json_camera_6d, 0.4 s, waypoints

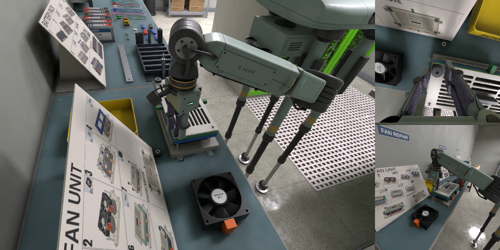R -26 9 559, -10 71 70, -49 -64 58, 32. Base. Camera 513, 9 -71 -70
{"arm": {"position": [-0.026, 0.009, 0.559], "rotation": [-0.864, 0.290, -0.411, -0.494, -0.645, 0.583], "gripper": 0.032}, "base": [0.000, 0.000, 0.000]}

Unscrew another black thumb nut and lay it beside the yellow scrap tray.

{"arm": {"position": [-0.026, 0.010, 0.559], "rotation": [-0.881, -0.385, 0.273, 0.463, -0.590, 0.661], "gripper": 0.032}, "base": [0.000, 0.000, 0.000]}
